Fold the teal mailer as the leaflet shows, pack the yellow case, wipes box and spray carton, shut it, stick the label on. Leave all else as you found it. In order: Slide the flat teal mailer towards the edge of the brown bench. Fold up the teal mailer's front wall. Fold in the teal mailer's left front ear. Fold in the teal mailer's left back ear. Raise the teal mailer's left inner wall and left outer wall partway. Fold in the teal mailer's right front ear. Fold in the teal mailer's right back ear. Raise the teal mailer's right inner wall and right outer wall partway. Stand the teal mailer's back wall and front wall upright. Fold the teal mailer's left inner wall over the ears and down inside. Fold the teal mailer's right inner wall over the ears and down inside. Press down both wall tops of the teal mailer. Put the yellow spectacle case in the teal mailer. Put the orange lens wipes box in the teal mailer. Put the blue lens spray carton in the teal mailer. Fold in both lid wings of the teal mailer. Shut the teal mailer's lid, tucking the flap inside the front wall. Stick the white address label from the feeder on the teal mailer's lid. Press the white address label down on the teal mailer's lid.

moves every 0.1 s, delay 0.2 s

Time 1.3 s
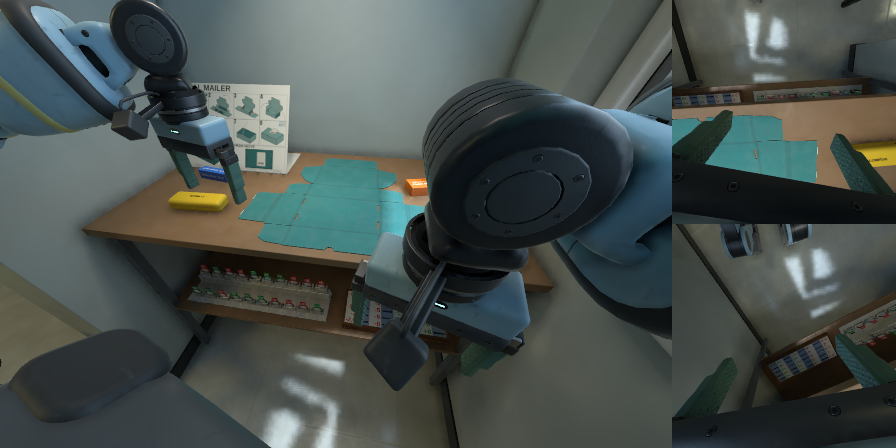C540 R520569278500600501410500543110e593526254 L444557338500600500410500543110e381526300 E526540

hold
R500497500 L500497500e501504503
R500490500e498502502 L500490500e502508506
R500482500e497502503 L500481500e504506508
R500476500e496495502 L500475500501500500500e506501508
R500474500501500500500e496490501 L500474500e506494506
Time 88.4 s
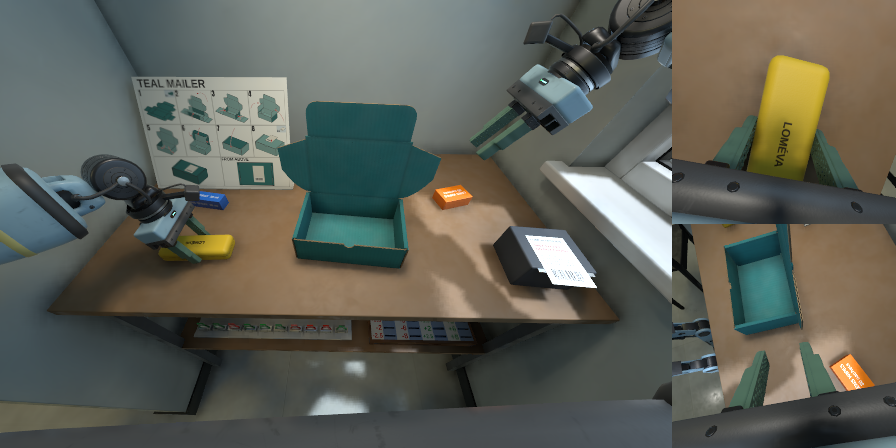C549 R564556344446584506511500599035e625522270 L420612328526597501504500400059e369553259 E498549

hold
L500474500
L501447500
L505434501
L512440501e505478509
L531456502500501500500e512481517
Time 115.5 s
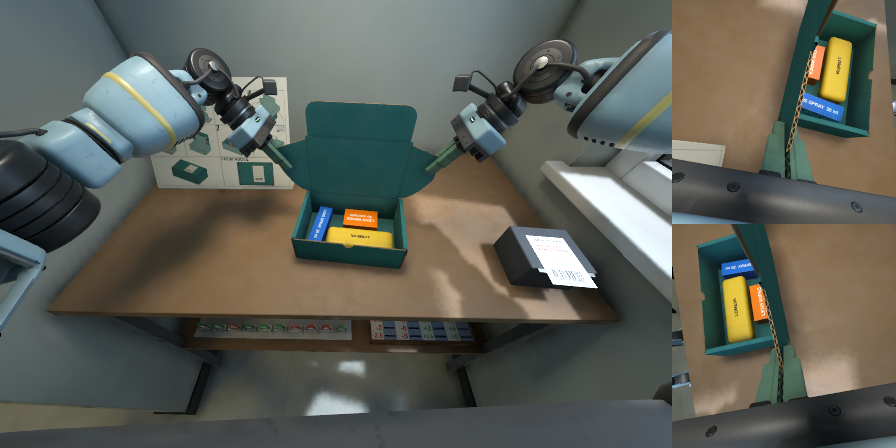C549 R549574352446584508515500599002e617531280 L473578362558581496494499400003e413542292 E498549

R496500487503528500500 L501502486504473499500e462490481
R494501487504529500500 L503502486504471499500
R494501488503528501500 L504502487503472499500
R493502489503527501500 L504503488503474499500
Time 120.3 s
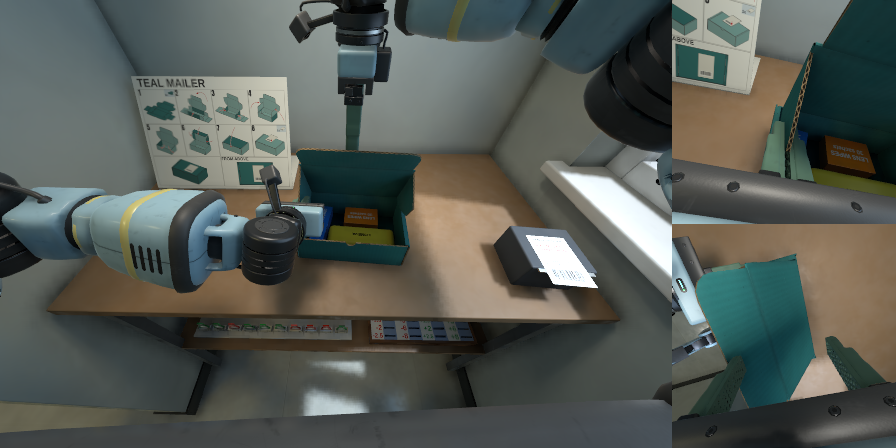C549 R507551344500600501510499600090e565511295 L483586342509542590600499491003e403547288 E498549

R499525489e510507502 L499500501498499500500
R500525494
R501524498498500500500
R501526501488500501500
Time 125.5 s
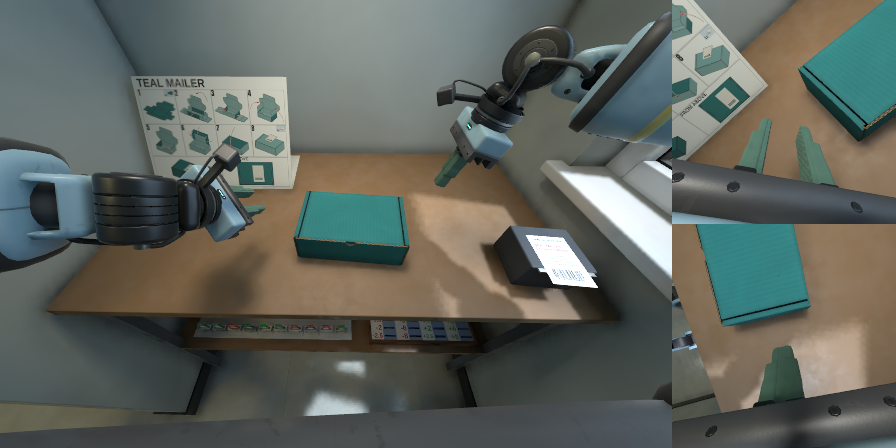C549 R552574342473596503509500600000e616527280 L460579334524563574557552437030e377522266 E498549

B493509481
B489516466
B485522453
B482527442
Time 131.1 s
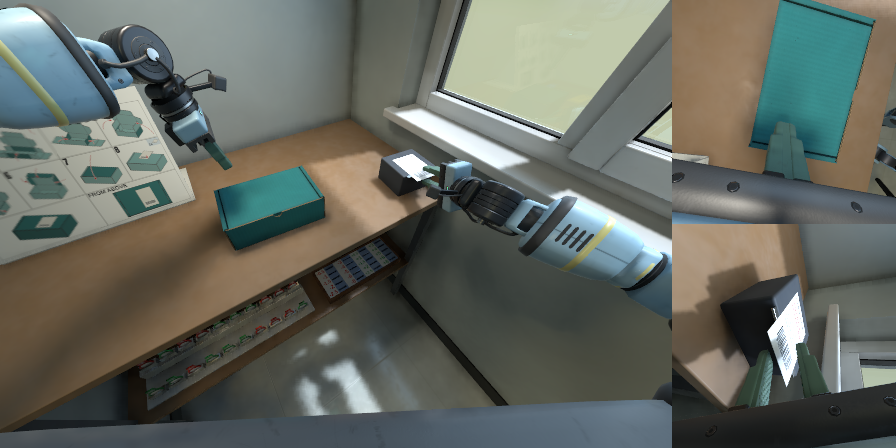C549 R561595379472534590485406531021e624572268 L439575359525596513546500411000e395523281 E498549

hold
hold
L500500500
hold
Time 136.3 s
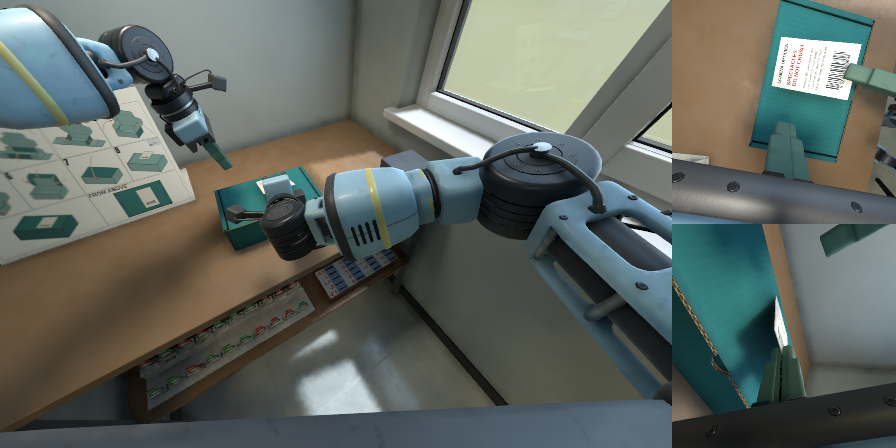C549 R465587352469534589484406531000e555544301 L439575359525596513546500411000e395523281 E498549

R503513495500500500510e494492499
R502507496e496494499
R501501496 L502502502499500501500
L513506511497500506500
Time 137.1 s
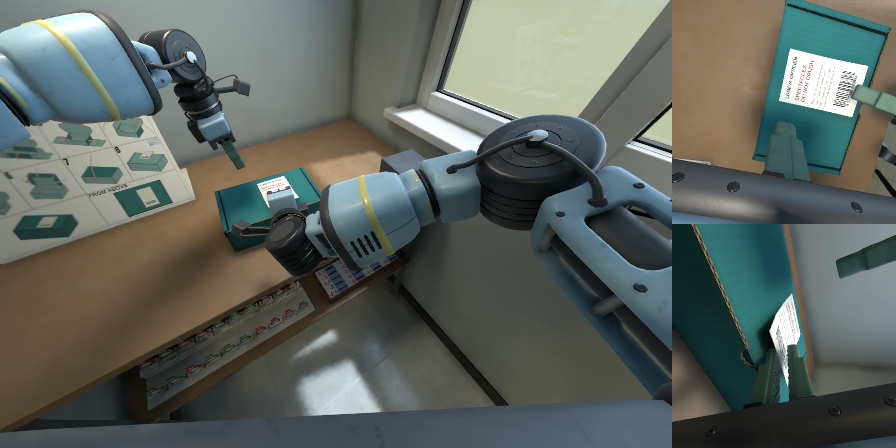C549 R466592349469534589484406531009e553539300 L446579365515599507546499411000e406524287 E498549

R502498494 L506505505499500503500
R502498494 L506505505499500503500
R503498495 L507506506499500503500
R503498496 L507505506499500503500
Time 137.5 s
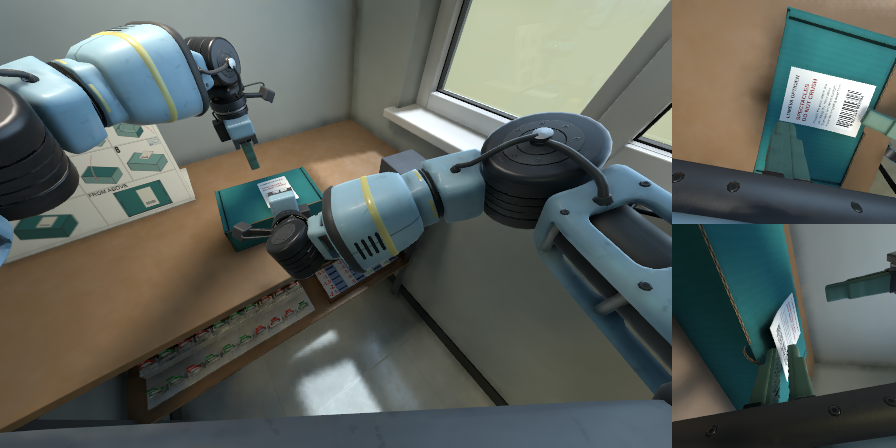C549 R467592347469534589484406531010e554539300 L451582369507600503546500411000e422528293 E498549

R502498496 L506505505499500503500
R502498495 L505506506499500503500
R502498494 L506505506499500503500e550522503
R505501491500500500490 L507509503499500503500e542520500
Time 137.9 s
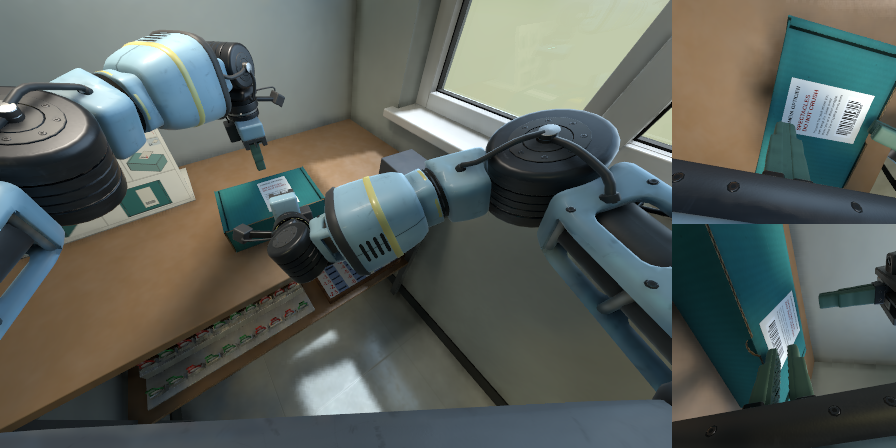C549 R468591345469534589484406531010e555538300 L453585371503600501546500411000e432531295 E498549

R510505483e501494500 L505517499e514513501
R509514481e492488498 L501520500500500500500e501511501
R502528491e477489497 L500523500e498512502
R498531503e473495495 L500519501e494507501
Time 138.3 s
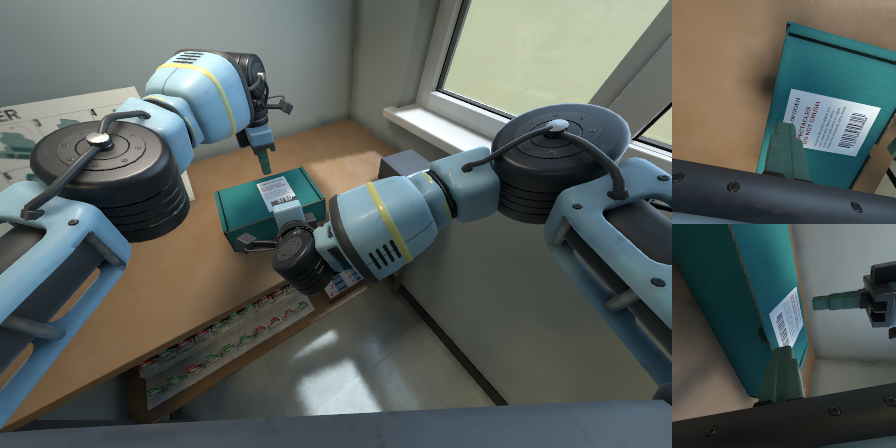C549 R471592340469534589484406531000e555537300 L455590372500600500547500411000e445539295 E498549

R495521512e481500497 L500509501e494501502
R495510512e489502498
R497504507e498503500 L500504500
Re499502500
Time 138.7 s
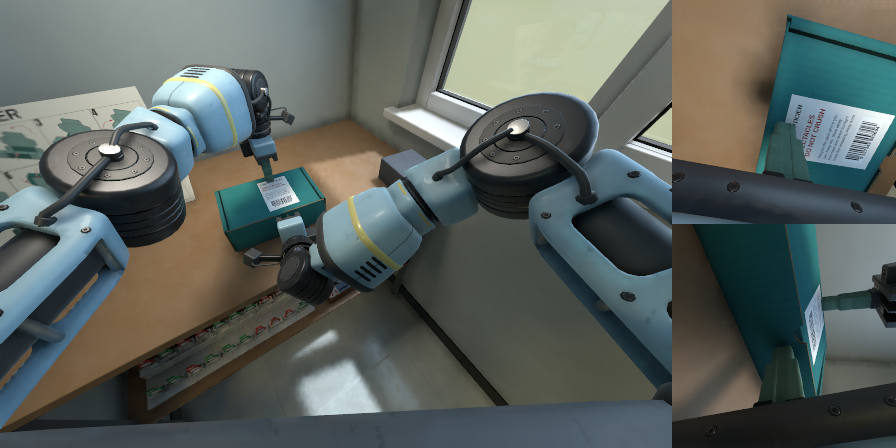C549 R470602342469534589484406530000e547534299 L455595372500600501547500412000e444541296 E498549

hold
hold
L503504496
L506503491
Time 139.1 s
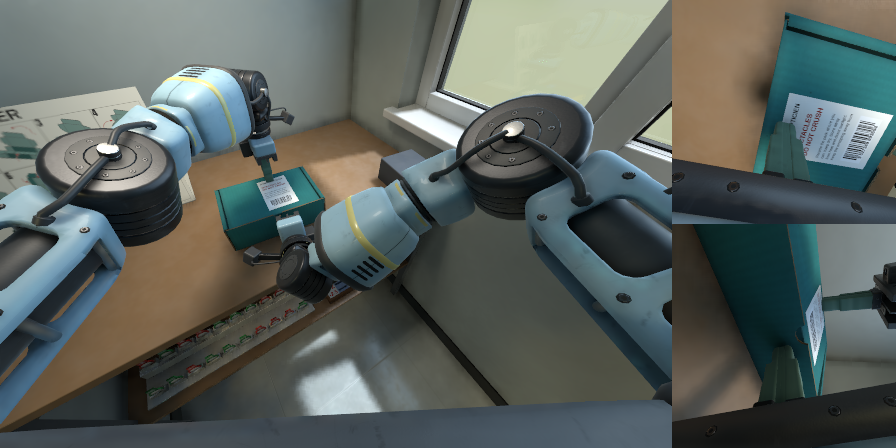C549 R470602342469534589484406530000e546535299 L455595373500600501547501412000e443541296 E498549

L508503486
L510503483
L510503481
L510503481
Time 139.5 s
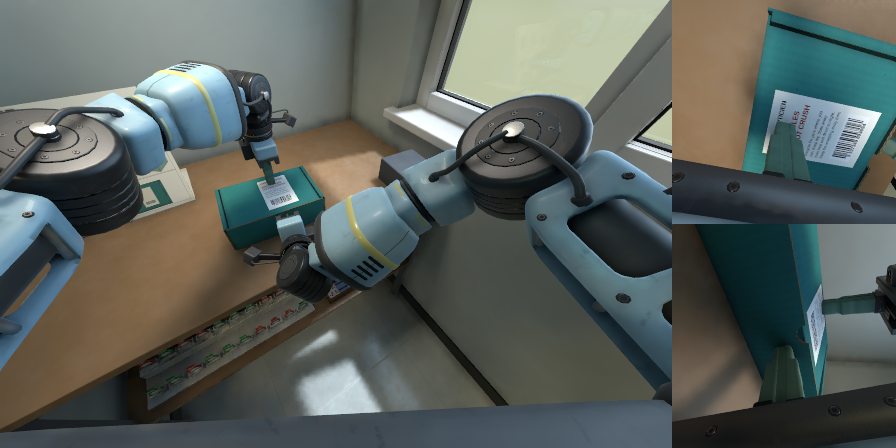C549 R470603342469534589484406530000e546535299 L457595369500600501547501412000e433536296 E498549

L510503481
L511503481
L511503481
L510503481
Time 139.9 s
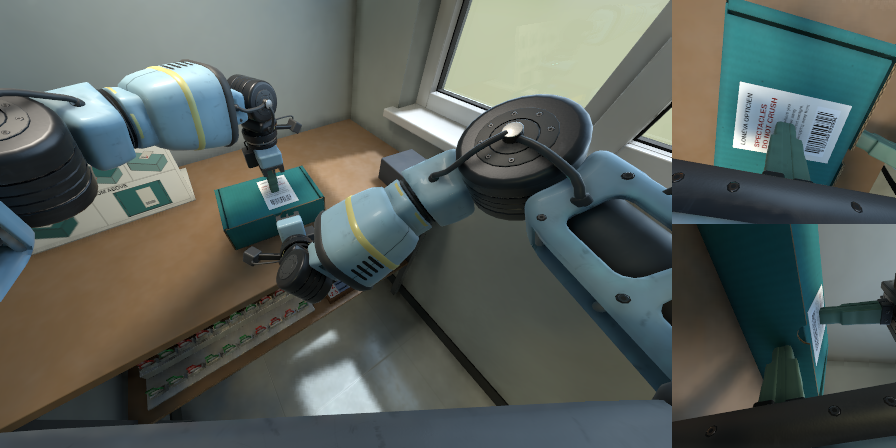C549 R470603342469534589484406531000e546535299 L461595361500600501547501412000e424531294 E498549

L510503481
L510503481
L509503483
L505503489
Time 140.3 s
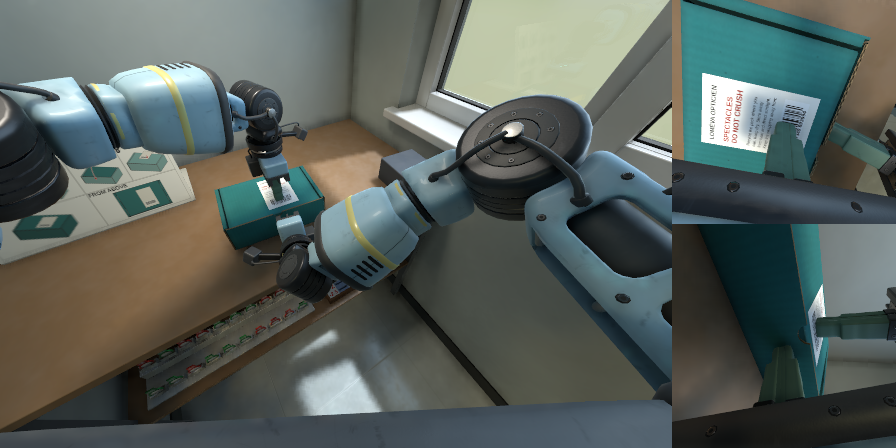C549 R470603342469534589484406531000e546535299 L465596354500600501547501412000e419528293 E498549

hold
hold
R514490488498499500510 L499477499
R528479479496497500528 L493454497499500500518
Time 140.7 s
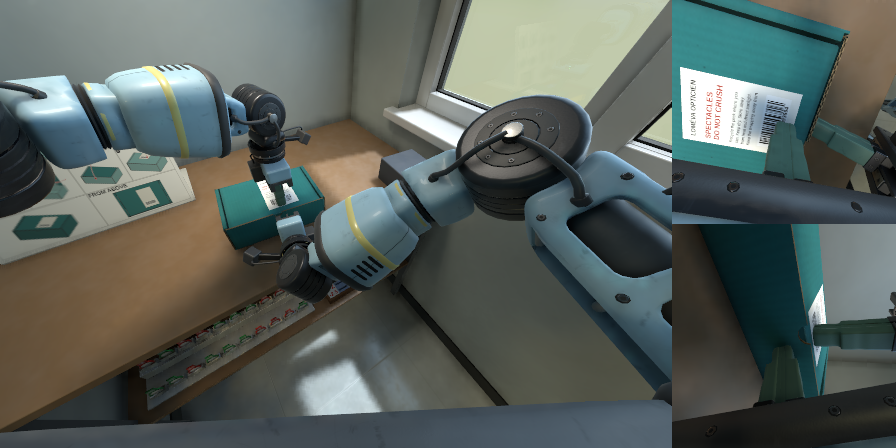C549 R470603342469534589484406531000e546535299 L467596350500600501547501412000e417527292 E498549

R537471490493493501500 L475451493502500496500
R539470509490490501529 L457469486504500493535
R539469520488489500500e577475489 L446481484505500491500
R539469521487489500528e580490484 L445485482504500490540
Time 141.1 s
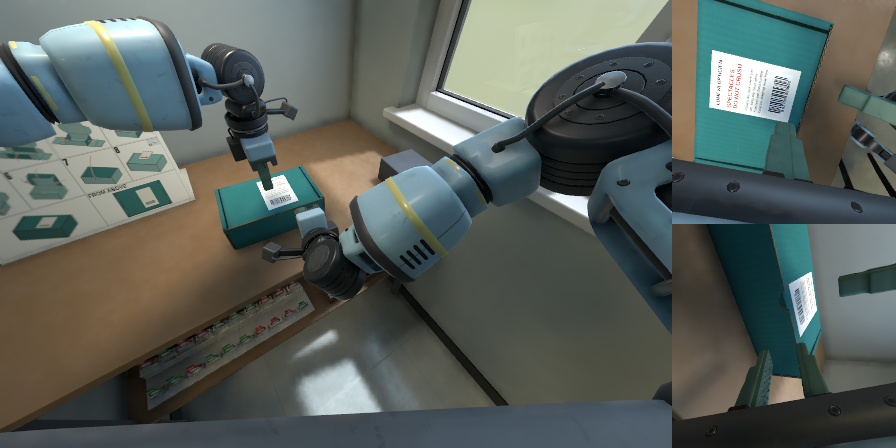C549 R481594338463541583482409537034e558526299 L460580348504600502546500411000e411520289 E498549

R541469521487489501500e573496479 L445485482504500490540
R538471519489489501500e555488476 L445486482504500491540
R523479512494492501500e528486483 L445485482505500491540
R507492504e508494494 L448487482504500491531
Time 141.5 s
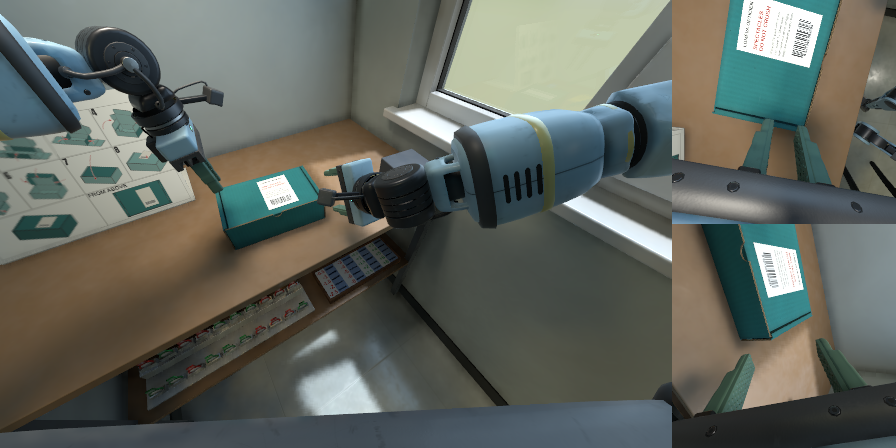C549 R499581347451555568475417550069e590519293 L436573340518598510546500411032e385519273 E498549

L467493489
L489498497
L501500501500500500500
hold
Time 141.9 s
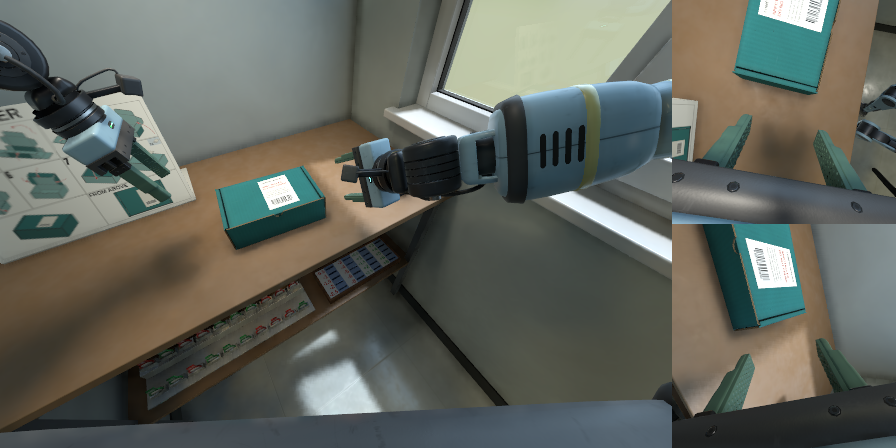C549 R503577349447557563473418551069e599515288 L419569334527595514546500411070e370523257 E498549

R499500499
hold
hold
hold
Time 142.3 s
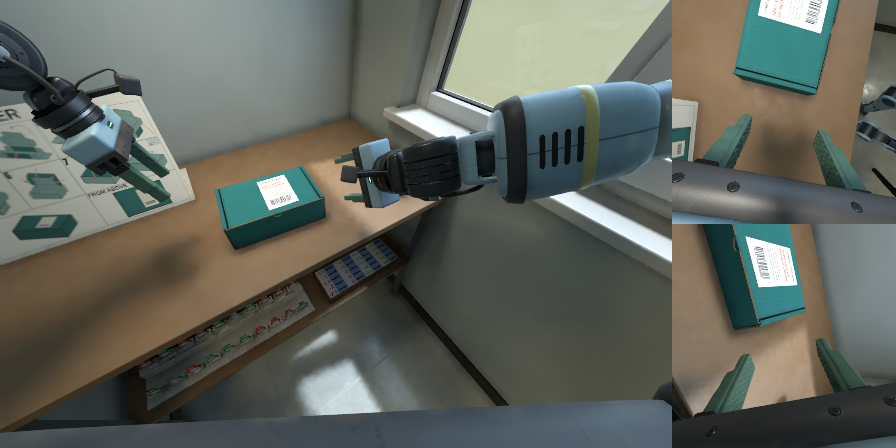C549 R503577349447557563473418551069e598516288 L419569334528595515546500411070e370524257 E498549

hold
L500500501
hold
hold
hold
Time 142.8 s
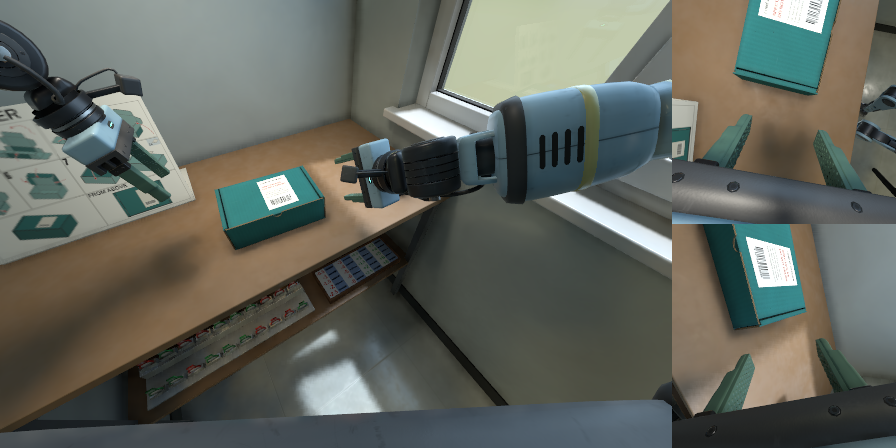C549 R503577349447557563473418551069e598516288 L419569334527595515546500411070e370523257 E498549

hold
hold
hold
hold
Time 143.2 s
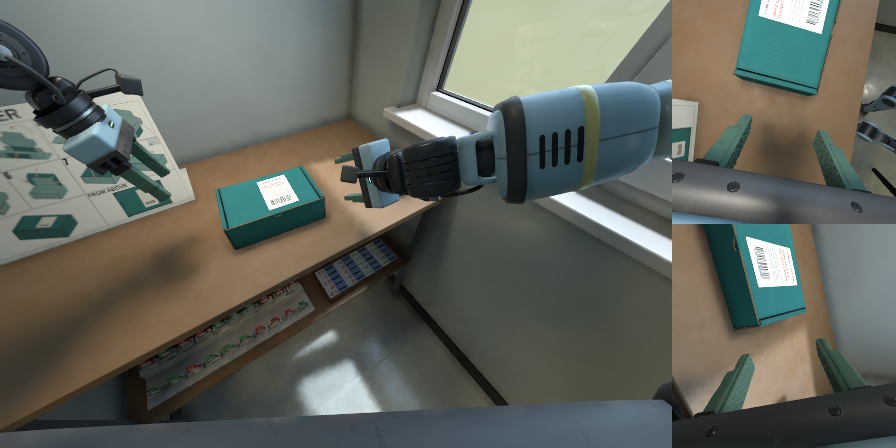C549 R503577349447557563473418551069e598516288 L419569334527595515546500411070e370523257 E498549

hold
hold
hold
hold
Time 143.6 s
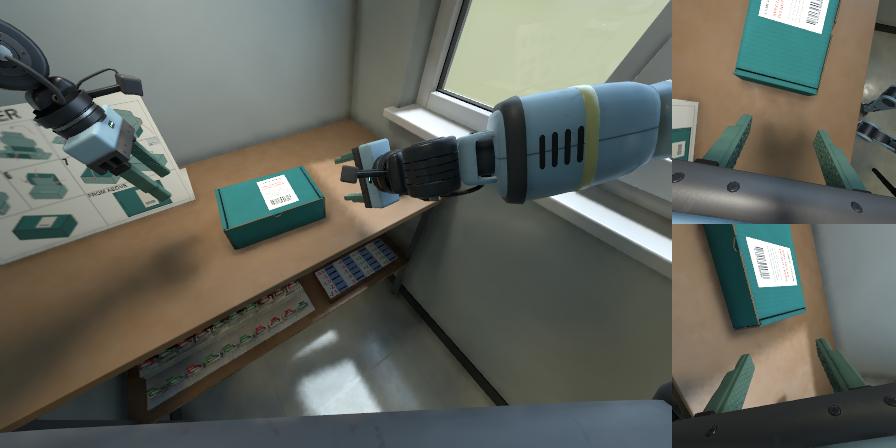C549 R503577349447557563473418551069e598516288 L419569334527595515546500411070e370523257 E498549

done
